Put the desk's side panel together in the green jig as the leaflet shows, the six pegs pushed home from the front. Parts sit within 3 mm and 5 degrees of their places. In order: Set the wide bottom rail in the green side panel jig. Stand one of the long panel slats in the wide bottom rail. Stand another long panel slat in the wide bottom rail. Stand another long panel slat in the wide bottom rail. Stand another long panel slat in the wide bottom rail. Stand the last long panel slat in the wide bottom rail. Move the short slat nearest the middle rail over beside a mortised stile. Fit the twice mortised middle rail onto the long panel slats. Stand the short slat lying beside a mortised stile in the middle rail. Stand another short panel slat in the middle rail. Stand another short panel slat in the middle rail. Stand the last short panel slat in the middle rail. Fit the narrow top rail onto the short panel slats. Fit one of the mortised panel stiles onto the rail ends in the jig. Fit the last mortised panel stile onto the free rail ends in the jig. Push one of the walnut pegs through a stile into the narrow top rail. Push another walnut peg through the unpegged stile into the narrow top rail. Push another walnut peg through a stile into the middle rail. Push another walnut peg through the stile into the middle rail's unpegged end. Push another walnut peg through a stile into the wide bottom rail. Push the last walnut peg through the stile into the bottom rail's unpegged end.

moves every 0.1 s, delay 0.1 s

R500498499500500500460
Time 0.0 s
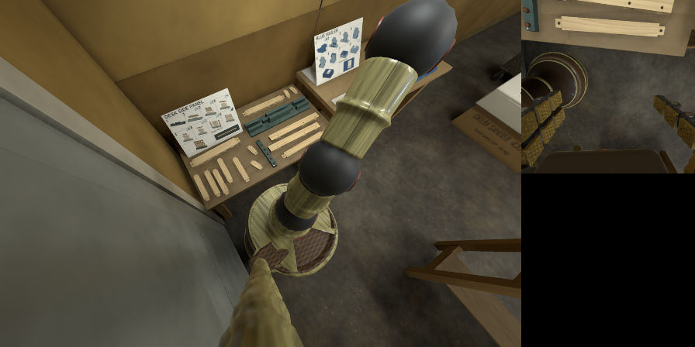C567 R594689385500600500577500564132e556543325

R498503501500497500460
R494509506500491500460
R490519512500483500500
R487526518501476500500
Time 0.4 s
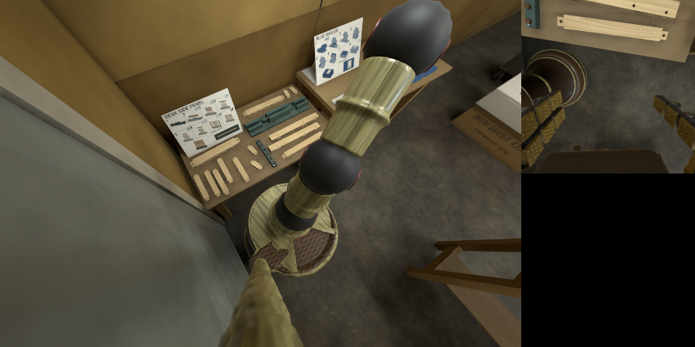C567 R592692387500600499571501570132e556544327

R484532522501470500460
R483535524501466500460
R482537525501464500460
R481538525501464500460
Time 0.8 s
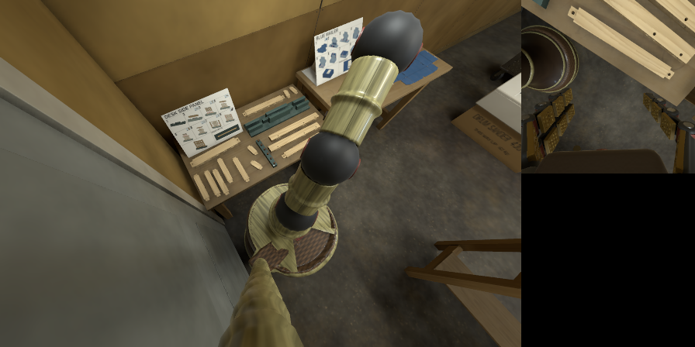C567 R586706396500600499534501594103e558553338

R481538525501464500460
R481537526501464500460
R482536525501465500500
R483534524502467500500
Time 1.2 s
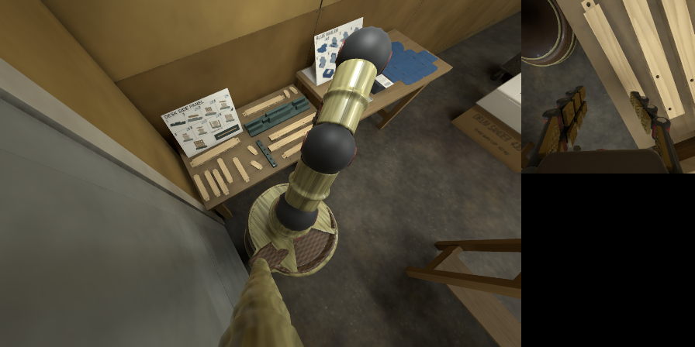C567 R578722407500600499483501599066e557565351

R485532520502471500500
R488530515501478500500
R492525510501486500500
R497518504501493500500
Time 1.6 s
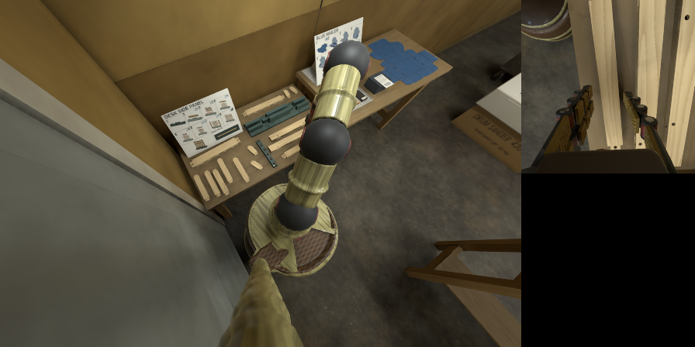C567 R573736415500600499448501586049e555577361

R499510500
R500503499
hold
hold
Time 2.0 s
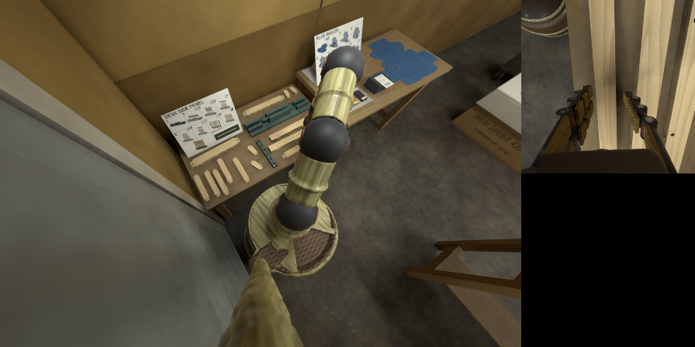C567 R572741416500600500445500584049e555582364

hold
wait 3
R500496498
hold
R500497498
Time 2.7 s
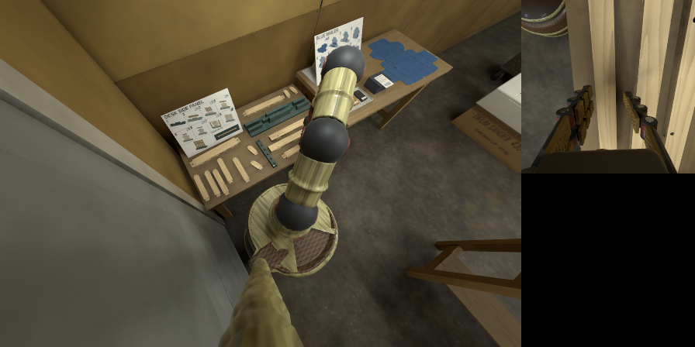C567 R572740416500600500445500584049e555582363

hold
hold
R500508498
R501517497
R501526496
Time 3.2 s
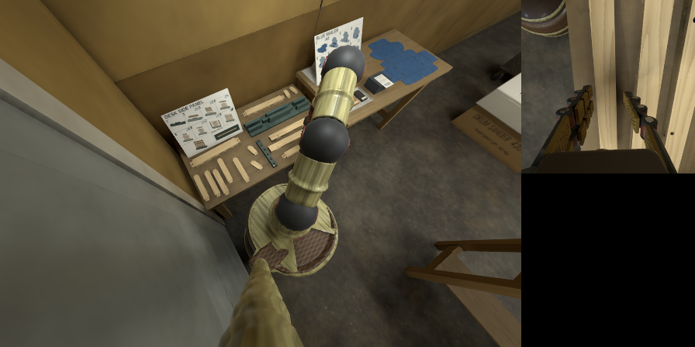C567 R572741416500600500445500584049e556582364

R502527498
R501522497
R500514497
R500505499501499500500
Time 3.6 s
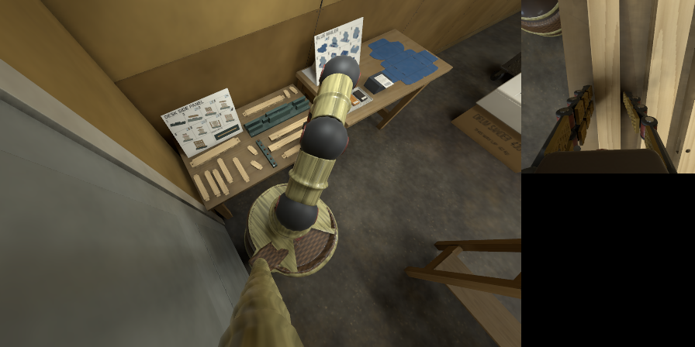C567 R573752415500600499445501584049e557591367

hold
hold
R499498499500501500481
hold
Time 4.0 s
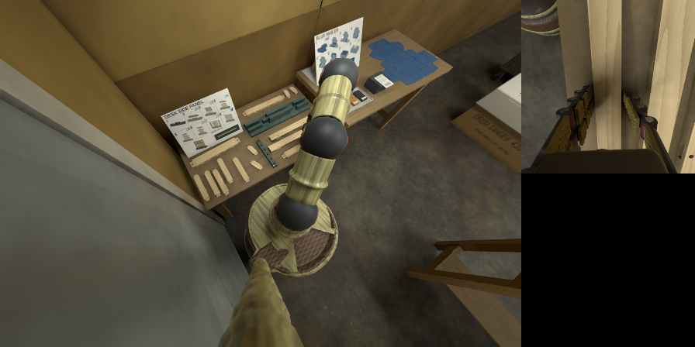C567 R573754415500600500444500583049e558592368

R500498499
hold
hold
hold
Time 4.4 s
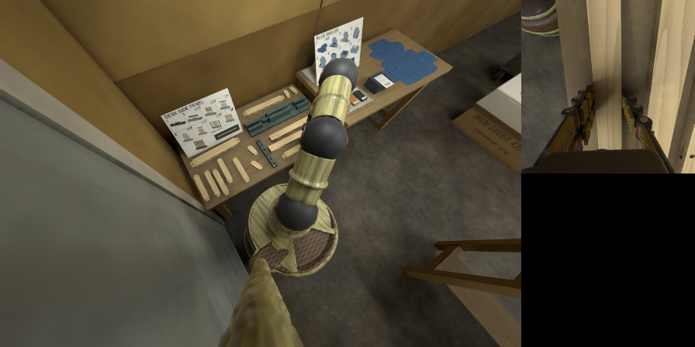C567 R573754415500600500445500584040e558593368

hold
hold
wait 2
R499493499
R498489501
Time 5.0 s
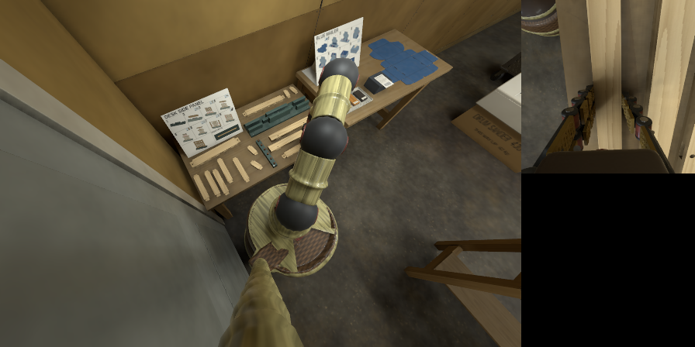C567 R573754415500600500445500584039e558593368

R496489504501501500500
R494493507500502500500
R493495507500503500500
R494495507
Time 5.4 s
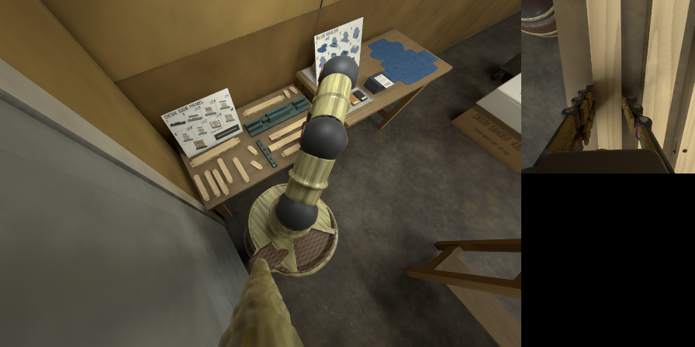C567 R571751417500600500446500584039e556591368

hold
hold
hold
R500498499
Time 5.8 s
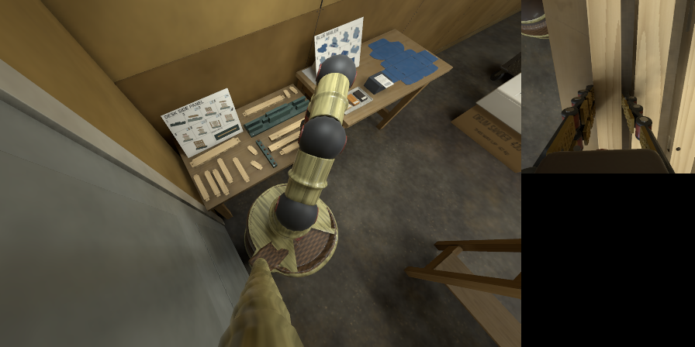C567 R570751418500600500448500585039e555591368

hold
R500500499
R500501499
R500503499
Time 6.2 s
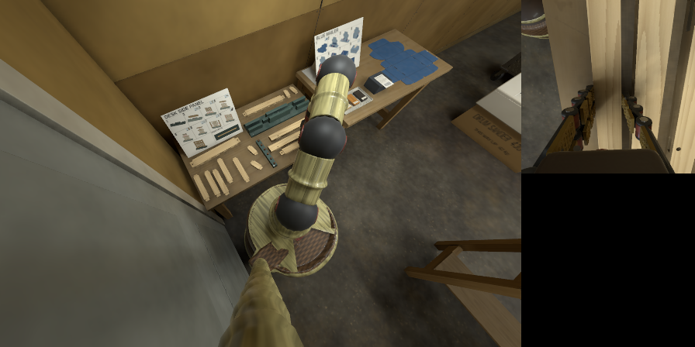C567 R570751418500600500448500585039e555591368

R500503499
R500503499
R500502499
R500502499
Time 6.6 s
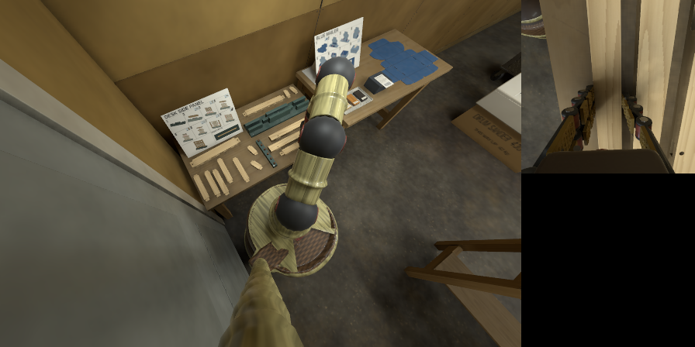C567 R570753418500600500448500585039e555593369

R500502499
R500498499
hold
hold
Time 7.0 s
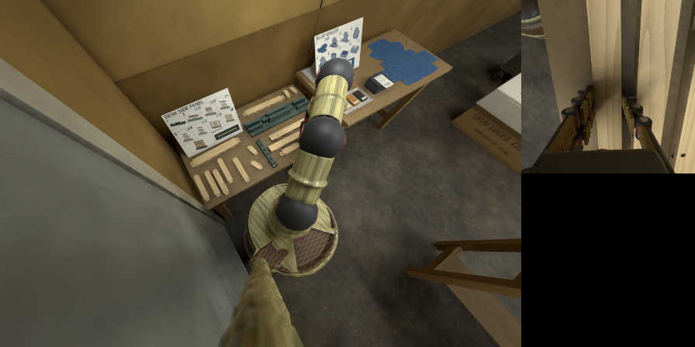C567 R570754419500600500448500585039e556594369

hold
hold
hold
R500498499500500500510
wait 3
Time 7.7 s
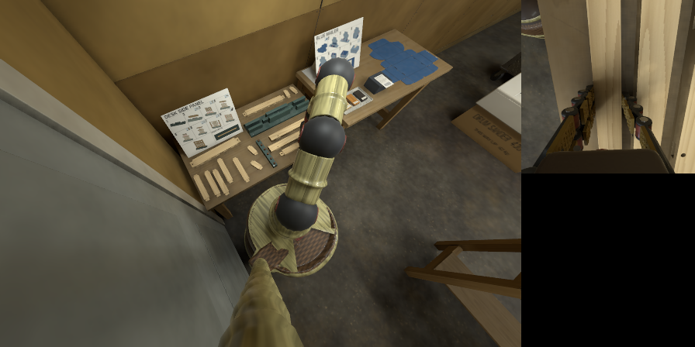C567 R570754419500600500448500585040e555594369

hold
hold
hold
R499492499
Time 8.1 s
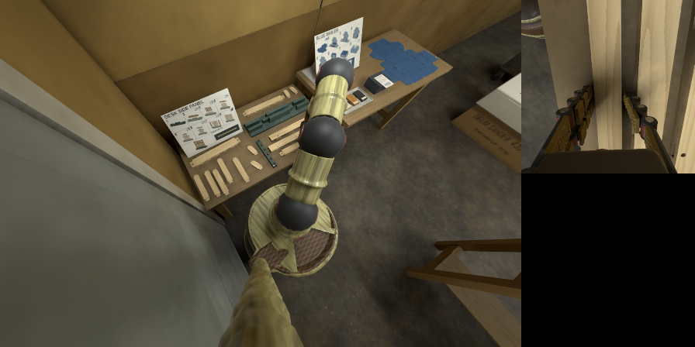C567 R570754419500600500448500585049e555594369

R499483498501500500516
R493473499501504500500
R482467498500508500500
R464469498500508500500
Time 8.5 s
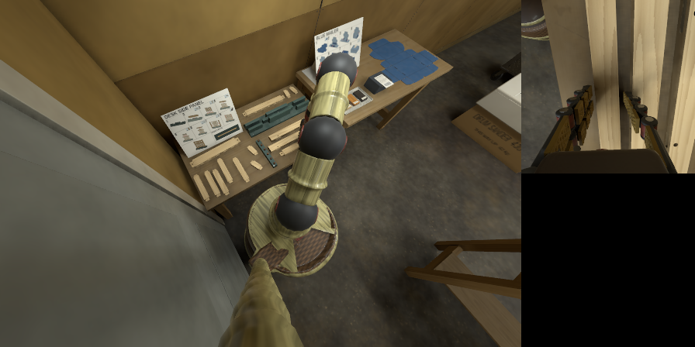C567 R568747418500600501451499587050e554589367

R447478498
R437487497
R434490496499497501500
R434492493499495501500
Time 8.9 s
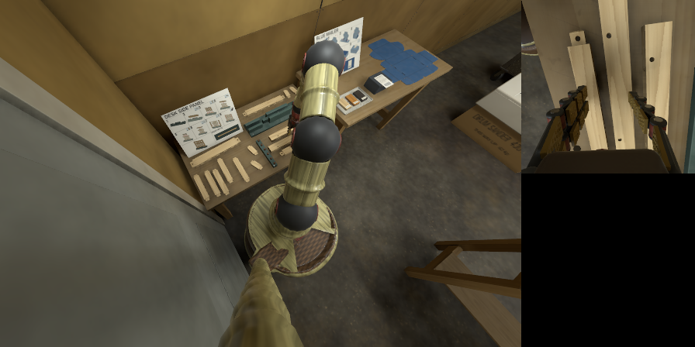C567 R547739418501600501456500590065e542580365

R434493492500495501500
R434495490500495501500
R434496490500494501500
R434498489500494501500
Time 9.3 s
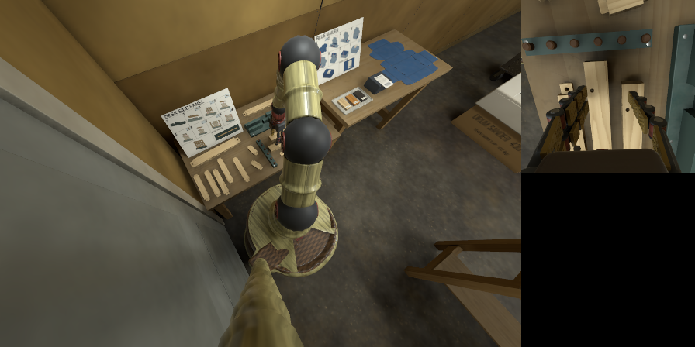C567 R520737415501600500449500586065e525576364

R433499488500495501500
R433499488500495501500
R434499488500496501500
R434499487
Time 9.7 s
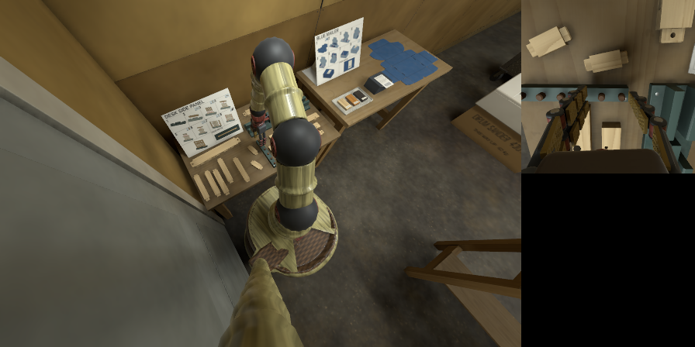C567 R496737411501600501444500583065e508576361

R434499487500502501500
R434499488500503501500
R434498489500502502500
R434497489
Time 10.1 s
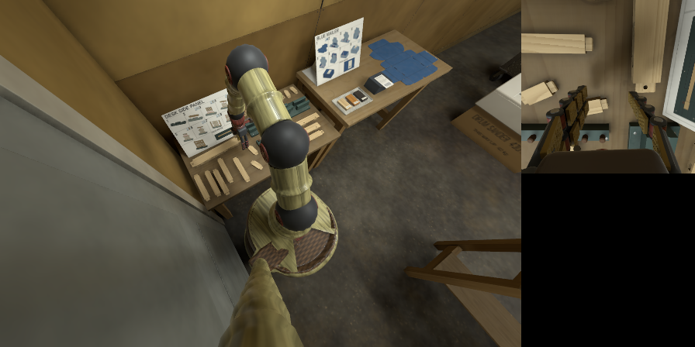C567 R466737405501600501445500583065e492577357

R434497490500499501500
R436496491500498501500
R439496492
R447497494
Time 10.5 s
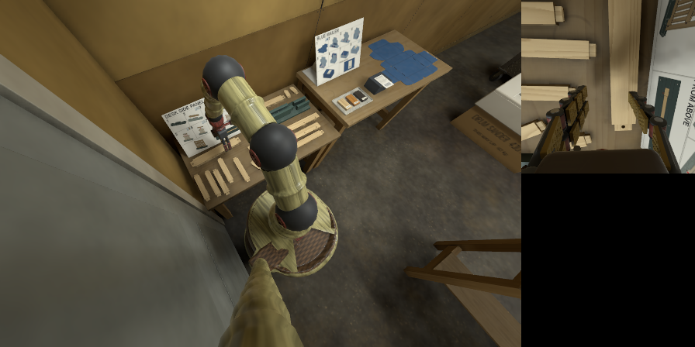C567 R440736402501600501444500583065e477581352

R457502494
R471507496
R485511498
R496509500500501501500
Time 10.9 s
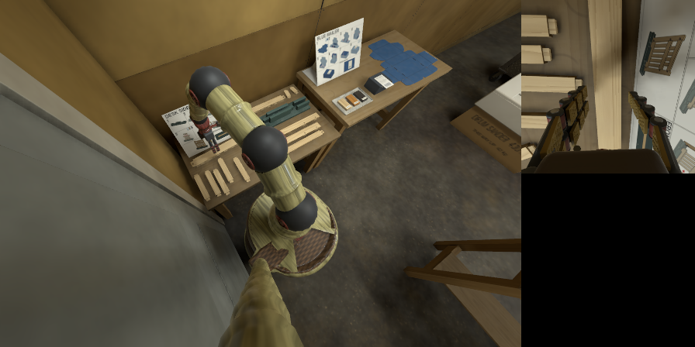C567 R424738399501600501444500583065e468586350

hold
hold
hold
hold
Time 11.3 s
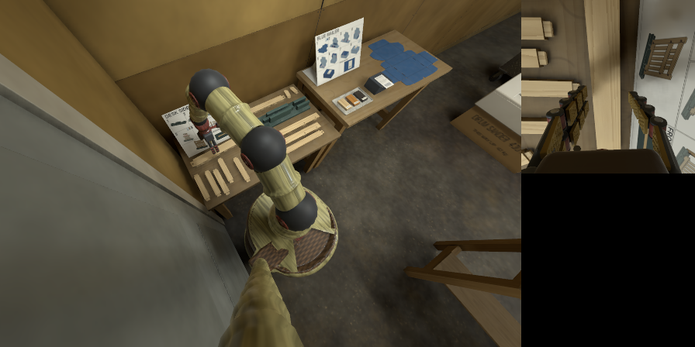C567 R423740399500600501445499583065e466588350

hold
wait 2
R502499500
R503499501
hold
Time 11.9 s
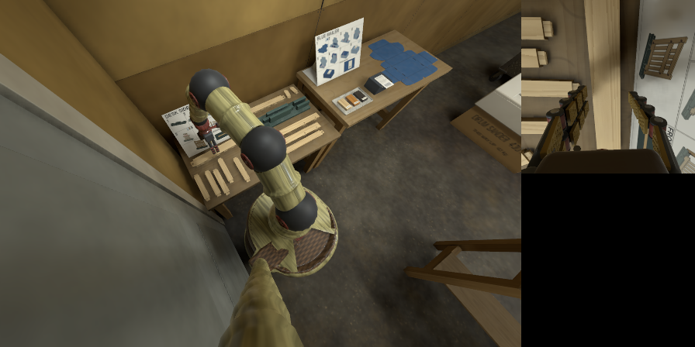C567 R423740400500600501444499583065e466588350

hold
hold
R503507499
R504517499
R505526499499500500500
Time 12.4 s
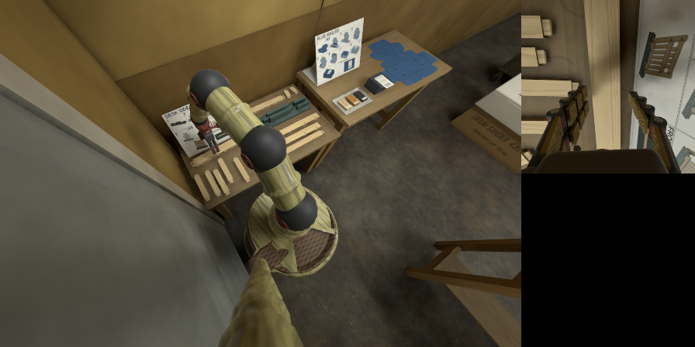C567 R423741400500600501444499583065e466589351

R504527500
R503522500
R502513499
R501504500
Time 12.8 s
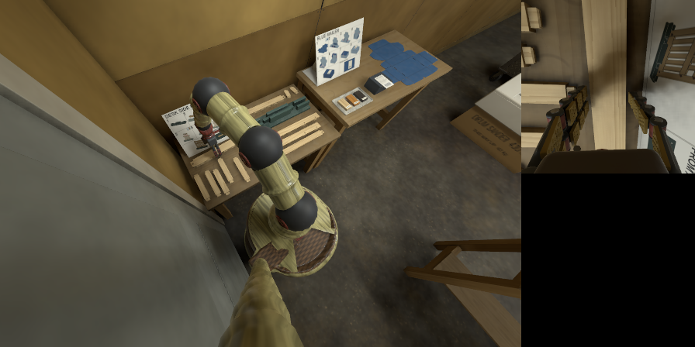C567 R425752399500600499444501583065e465597353

hold
hold
R501498500500500500481
hold
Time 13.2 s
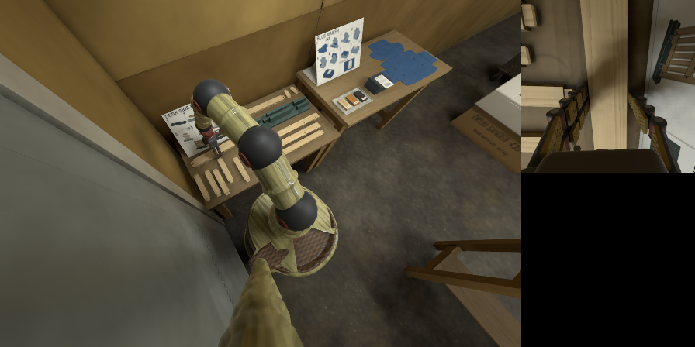C567 R425754400500600500444500583065e465598354

hold
hold
hold
hold
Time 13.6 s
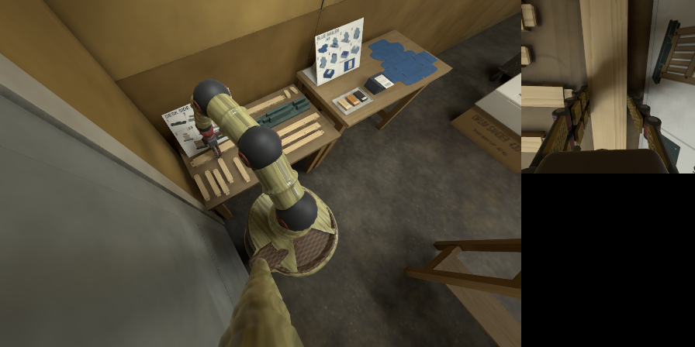C567 R425754400500600500444500583056e464598354

hold
hold
hold
hold
R502487500
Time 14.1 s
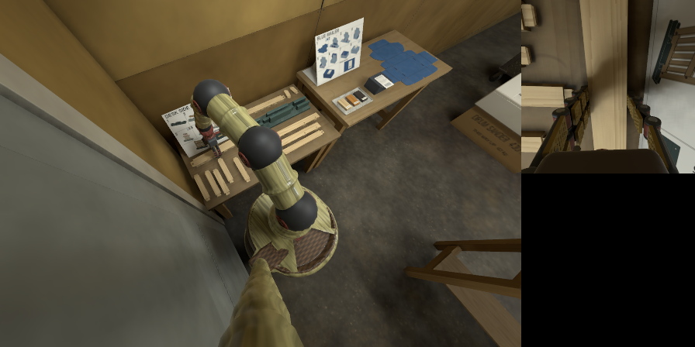C567 R425754400500600500445500583055e465598354

R506475500500499500500
R519463501500498501500
R536460500500497500500
R553466501
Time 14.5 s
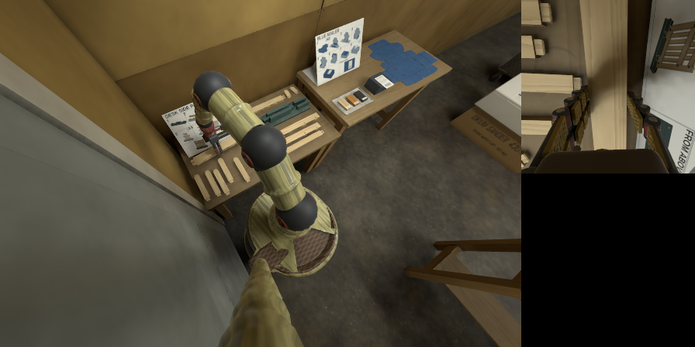C567 R430744399500600500443500582055e468591352

R564476502499498500500
R570487502499497500500
R570491504500496499500
R569494504500493499500
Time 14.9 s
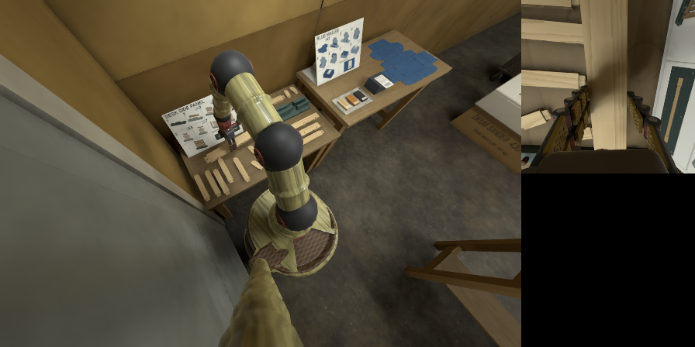C567 R455736401499600500439499580055e482578353

R568495505500491499500
R568497505
R569498505500500499500
R570499505500503499500
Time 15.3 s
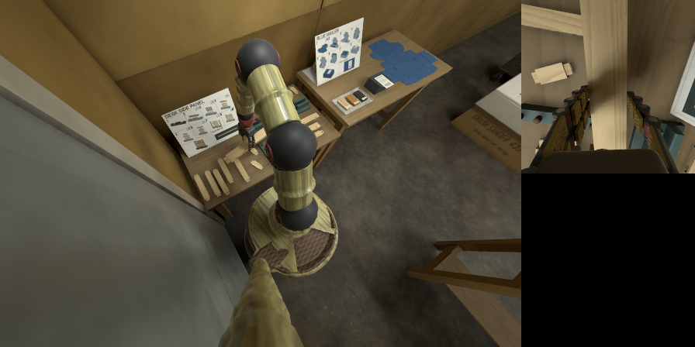C567 R483735403499600500433499574055e499573356

R571499506500504499500
R570499506500505499500
R570499506500506498500
R570499505500506498500
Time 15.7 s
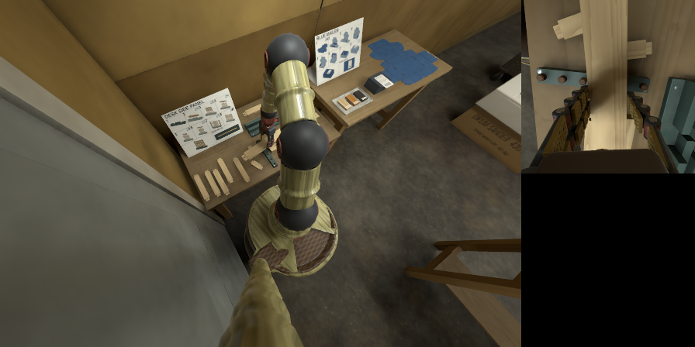C567 R511735405498600499437499578055e516572359

R570499505501506499500
R570499505501506499500
R570500505500505499500
R570502505500503499500
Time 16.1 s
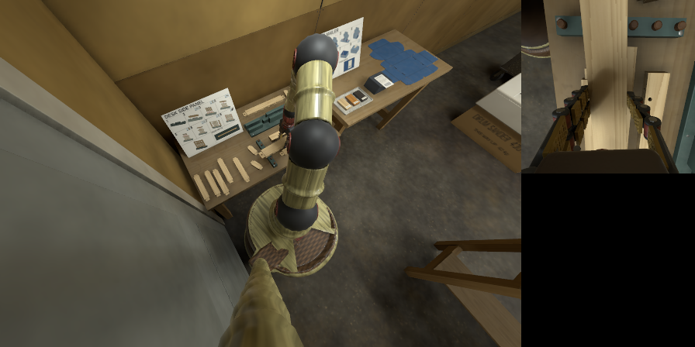C567 R539736408498600500444499583055e534573360

R570503504500503498500
R570505503
R569507502
R565510501501501499500
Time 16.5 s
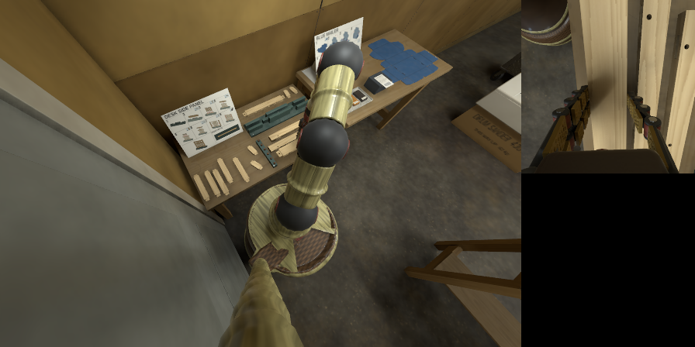C567 R567738410499600499447500585055e551577360

R559512501
R545517500
R530520500
R515519500
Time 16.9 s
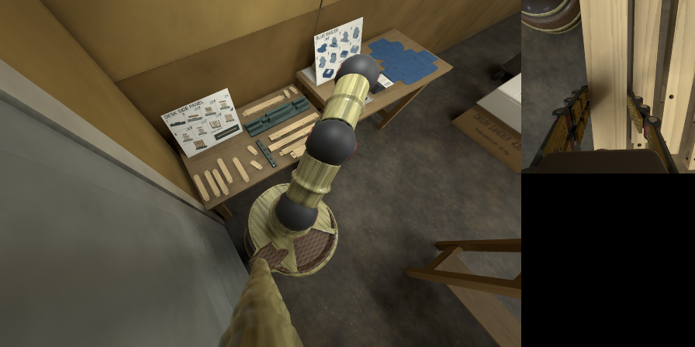C567 R587744410498600500447499585055e565585360

R506513500500500499500
R502506500
R500501499
hold
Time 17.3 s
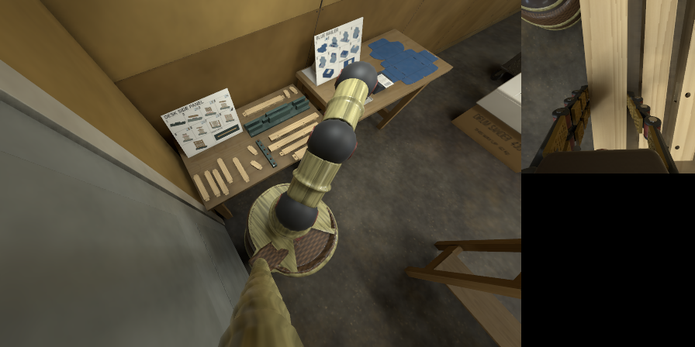C567 R591751410500600500447500585055e568591362

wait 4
R499497498
hold
hold
hold
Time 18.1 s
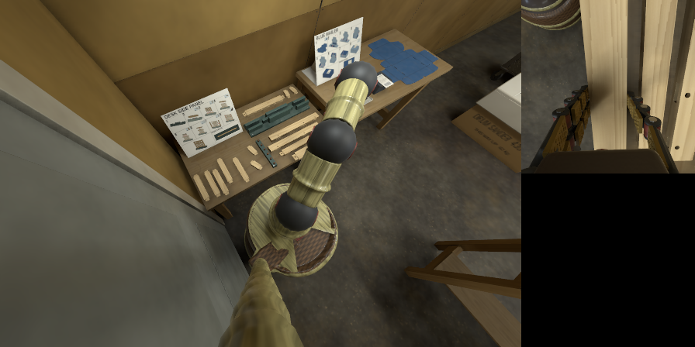C567 R591751410500600500448500585055e568591362

R500498498
R500500497
R501502496
R501502495
R501502496
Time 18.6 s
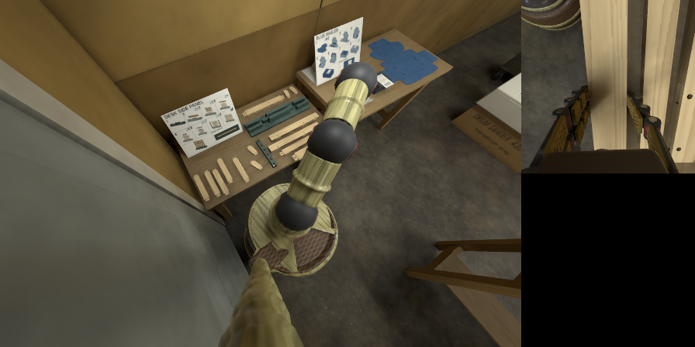C567 R591752410500600500448500585055e569592362

R500502497
R500503498
R500504498
R500504499
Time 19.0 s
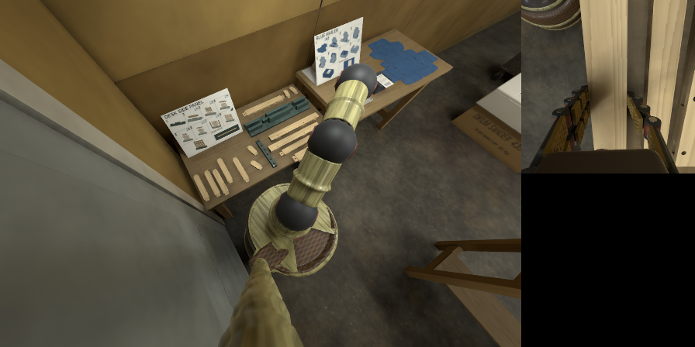C567 R591754409500600500448500585055e569593362

R500497499
hold
hold
hold
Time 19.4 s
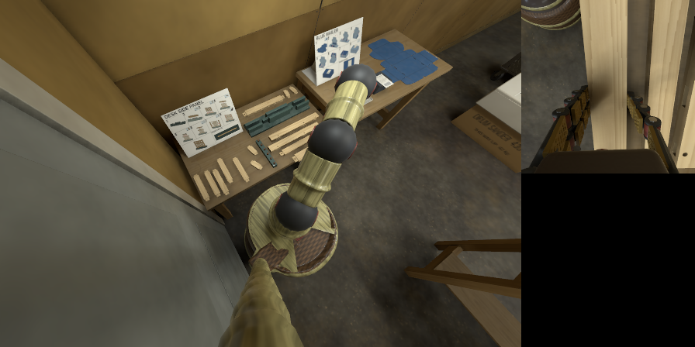C567 R592754409500600500448500585055e569594362

hold
hold
R500498499500500500510
R500498499501501500509
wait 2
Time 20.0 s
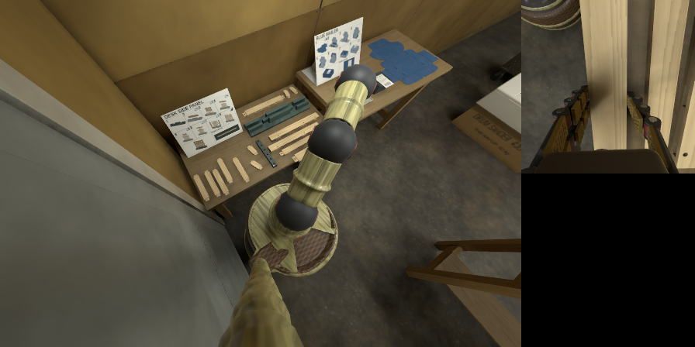C567 R592754409499600500448500585055e569594362

hold
hold
hold
R499492498
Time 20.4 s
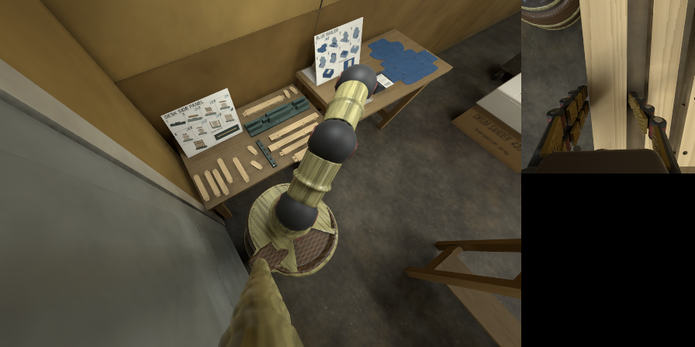C567 R592754409500600500448499586065e569593362

R500482498500500500466
R503473497498504502500
R507469495495511505500
R511477492492520509500
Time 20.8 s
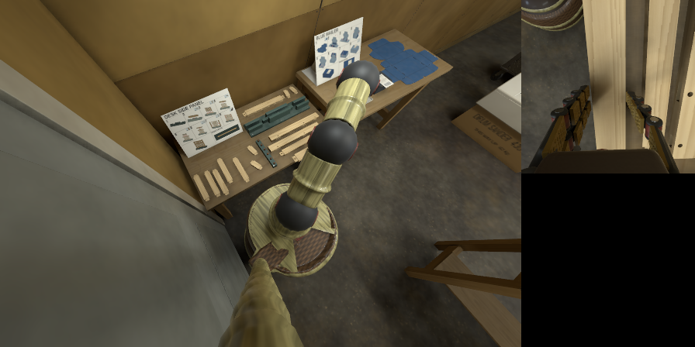C567 R592750408499600500449499586058e569589360

R515488491491528511500
R516497488489532513500
R515498489489533514500
R512497489489532515500
